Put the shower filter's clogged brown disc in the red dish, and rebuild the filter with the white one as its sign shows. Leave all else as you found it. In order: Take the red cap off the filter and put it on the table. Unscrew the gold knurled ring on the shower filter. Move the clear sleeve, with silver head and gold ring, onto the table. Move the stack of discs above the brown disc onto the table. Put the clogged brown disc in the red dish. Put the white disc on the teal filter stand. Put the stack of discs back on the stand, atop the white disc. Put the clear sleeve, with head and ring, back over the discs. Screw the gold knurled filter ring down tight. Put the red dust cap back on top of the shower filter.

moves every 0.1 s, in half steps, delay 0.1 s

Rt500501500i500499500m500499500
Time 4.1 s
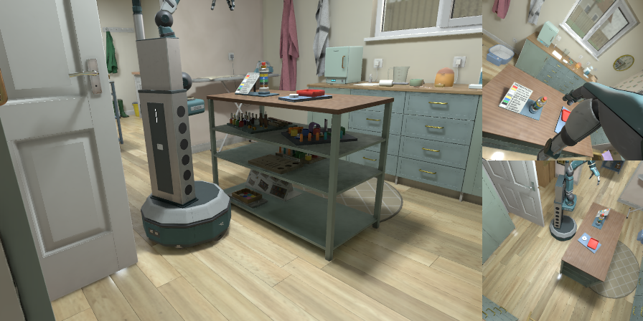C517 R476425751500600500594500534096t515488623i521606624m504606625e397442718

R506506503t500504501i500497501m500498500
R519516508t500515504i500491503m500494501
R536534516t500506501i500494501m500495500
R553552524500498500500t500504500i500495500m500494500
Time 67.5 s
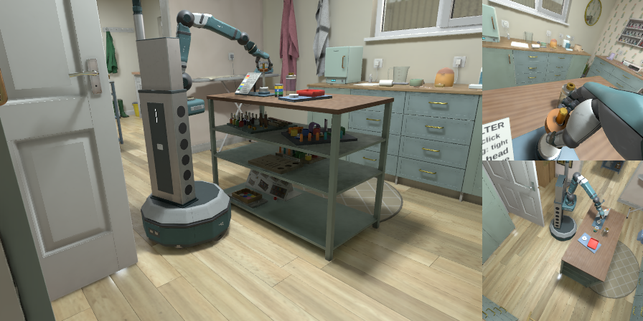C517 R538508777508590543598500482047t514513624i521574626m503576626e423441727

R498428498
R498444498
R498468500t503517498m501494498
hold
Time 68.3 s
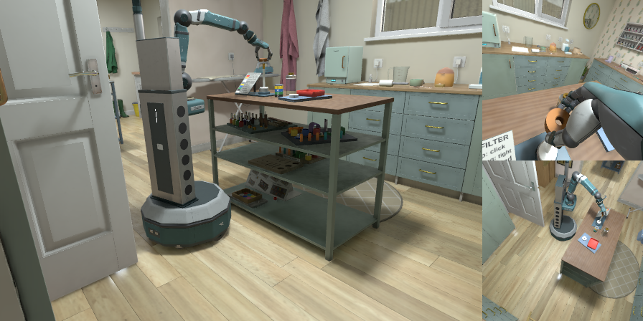C517 R537497776508590543598500482047t515513625i522574626m504575625e421441727

R529500472500508500500
R551500454500512500500
R565500438500516500500
R578502424500518500500
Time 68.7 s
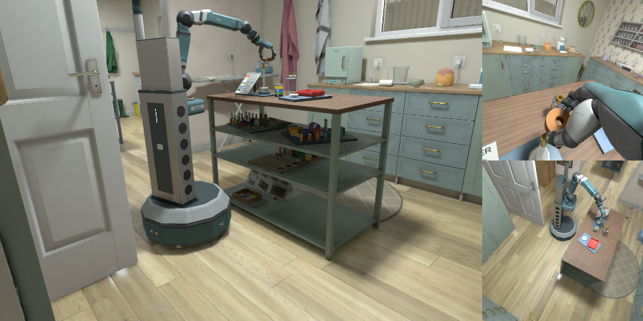C517 R547497768511590542597500474047t515513625i522574626m504575625e427442727

R581506418500520500500
R583512418500518500500
R581520418500518500500
R581530418500516498500
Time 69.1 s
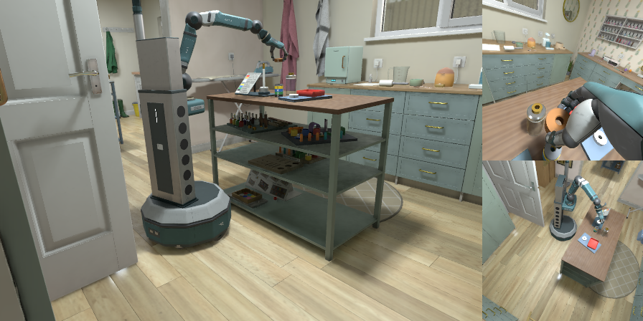C517 R562499754516590541593501463047t516513625i522574626m504575625e437444728

R579540418500516498500
R575548423500514498500
R572556427500512498500
R568564432500512498500
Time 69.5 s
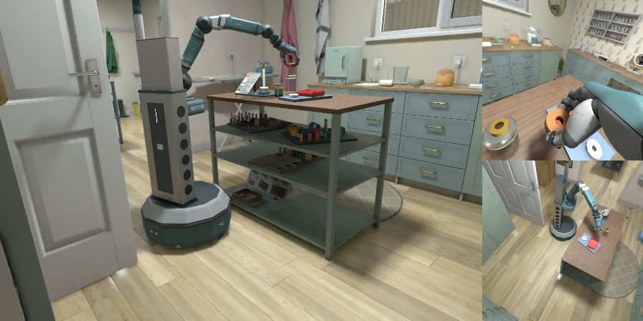C517 R578507739520590539588500453047t516513625i522574626m504575625e451449726

R565572434500510500500
R561578436500510500500
R557582441500510498500
R554580443500508498500
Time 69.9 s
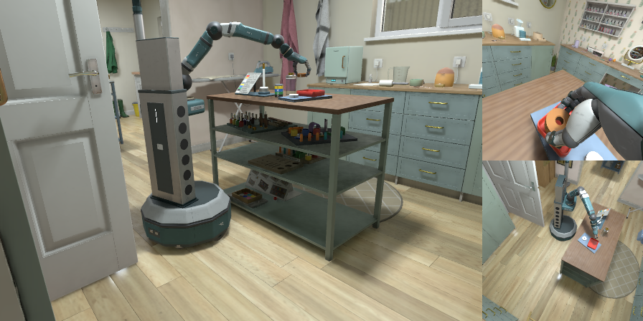C517 R592523726523590537585501447047t516513625i522574626m504575625e465458722

R550572448500508498500
R539556459
R527538473500504500500
R512518484
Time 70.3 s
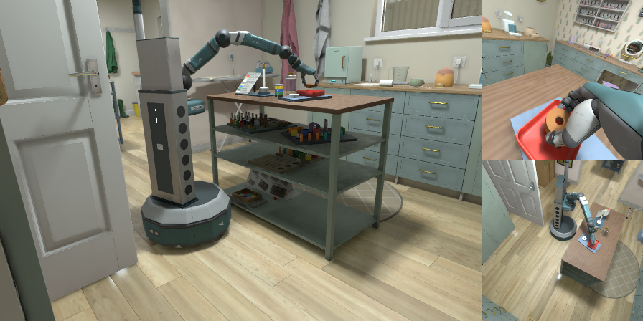C517 R602537717525590536582501443047t516513625i522574626m504575625e477470718

hold
R500500498500500498500
hold
hold
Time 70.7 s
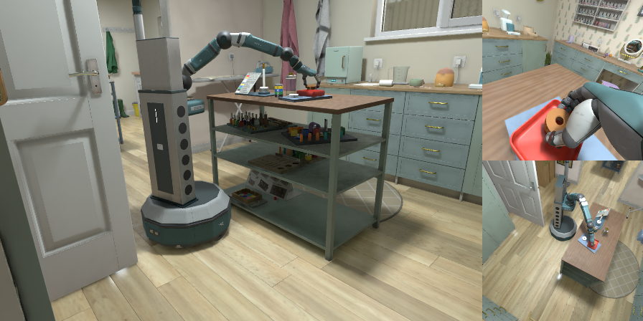C517 R602538716525590536582500443047t516513625i522574626m504575625e478471718

R498520502
R496538502
R496544502
R498534502t500513498i499491498m500496499
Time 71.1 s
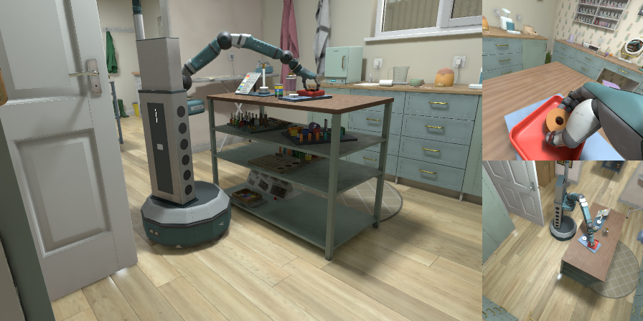C517 R602544716525590536582500443047t516513625i522574626m504575625e479472718

R500520502t500504500i500497500m500499500
R500508500t500499500i500501500m500501500
Rt500497500i500504500m500504500
Rt500496500i500506500m500506500
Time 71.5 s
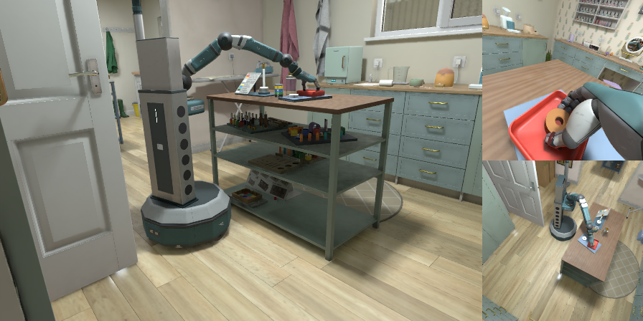C517 R602546716526590536582500443049t515511625i522575626m504575625e479473718

Rt500491500i500513500m500514501
Rt500494500i500510500m500516501
Rt500499500m500515501
Rm499511500
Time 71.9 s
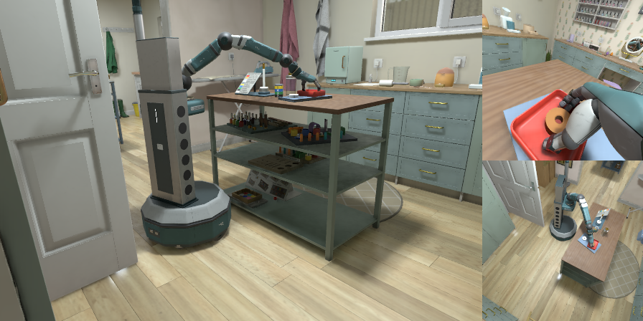C517 R602546716526590536582500443068t515504625i522586626m505586625e479473718

hold
hold
Rm499502501
Rm499501501
R500486502m499500501
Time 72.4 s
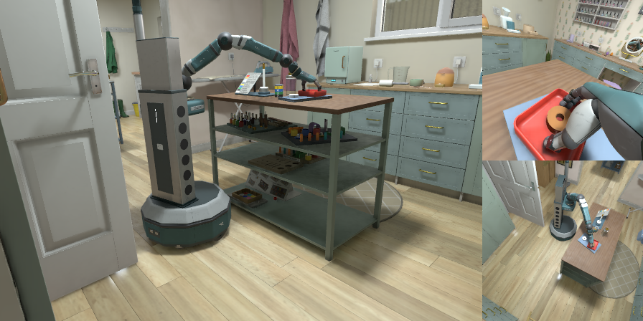C517 R602546716526590536582499443069t515506625i522587626m504592625e479473718

R500460502m499499501
R500442502498498502500m500496500
R494448499496496502500m500495500
R487468495491490507500t500497500i499504500m501500500
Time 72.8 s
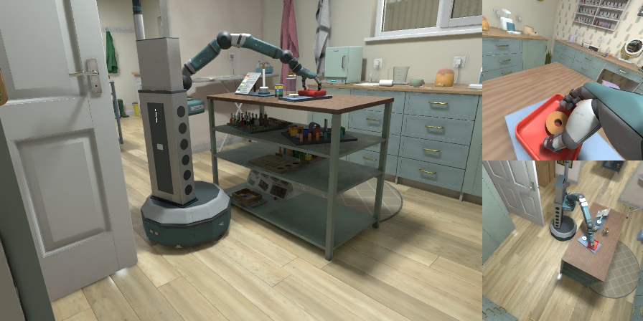C517 R601538716524590535582500443068t515506625i522587626m504590626e477470718

R479480490483482510500
R474486487479476513500
R470492487477474513500
R470494487477472513500
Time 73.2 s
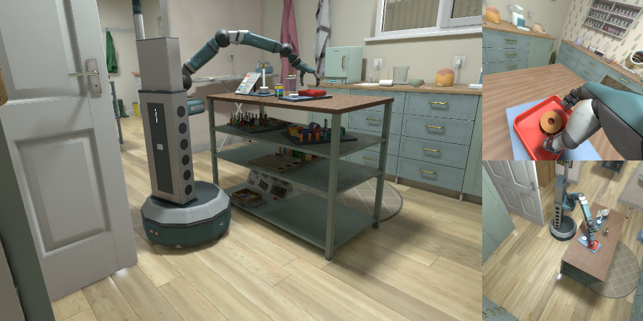C517 R597535714516595528588499453072t515504625i521591626m504591626e476468718

R472496487477472511500
R475498489477472509500
R475500489477472507500
R473498489476470505500
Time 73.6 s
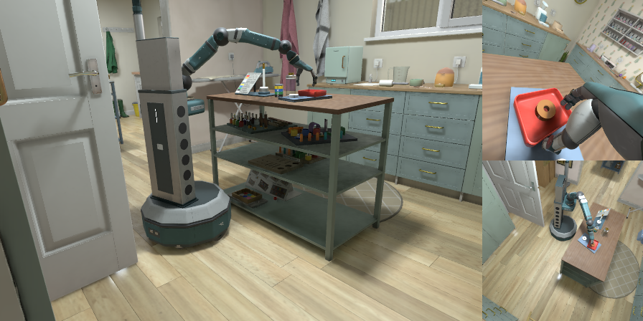C517 R591534711503599512596500474073t515503625i521591626m504591626e473466717

R473500491476470505500
R475500491478470505500
R475502491478472503500
R475504491478472501500
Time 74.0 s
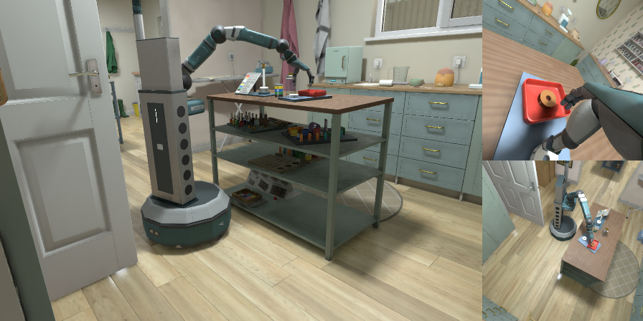C517 R586534708500600497600500492073t515503625i521591626m504591626e470463717

R473504491476470499500
R473506491476470499500
R473506491475472497500
R473508491475472497500
